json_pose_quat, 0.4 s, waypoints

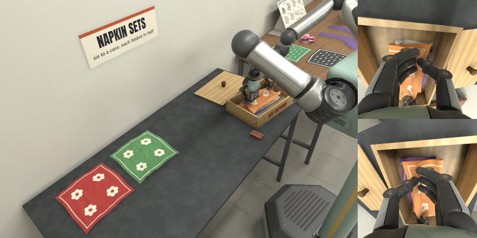R 508 -111 89, 14 -1 -99, -99 1 -14, 0, tips 0 -7 143, 23 6 146, 0 10 146, -23 7 146. L 512 83 89, 14 -1 -99, 99 0 14, 0, tips 0 8 144, 23 -6 146, 0 -9 145, -23 -6 145. Base. Camera -189 1032 934, 63 -44 -64, -62 -78 -9
{"right": {"position": [0.508, -0.111, 0.089], "rotation": [0.045, -0.703, 0.707, -0.052], "gripper": 0.000, "thumb": [0.000, -0.007, 0.143], "index": [0.023, 0.006, 0.146], "middle": [0.000, 0.010, 0.146], "ring": [-0.023, 0.007, 0.146]}, "left": {"position": [0.512, 0.083, 0.089], "rotation": [0.053, 0.705, 0.706, 0.048], "gripper": 0.000, "thumb": [0.000, 0.008, 0.144], "index": [0.023, -0.006, 0.146], "middle": [0.000, -0.009, 0.145], "ring": [-0.023, -0.006, 0.145]}, "base": [0.000, 0.000, 0.000]}

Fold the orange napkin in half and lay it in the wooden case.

{"right": {"position": [0.528, -0.110, 0.068], "rotation": [0.058, -0.702, 0.707, -0.063], "thumb": [0.000, -0.004, 0.142], "middle": [0.000, 0.000, 0.142], "ring": [-0.023, 0.006, 0.146]}, "left": {"position": [0.531, 0.083, 0.067], "rotation": [0.065, 0.704, 0.705, 0.058], "thumb": [0.000, 0.004, 0.142], "index": [0.023, -0.006, 0.145], "middle": [0.000, -0.001, 0.141]}}
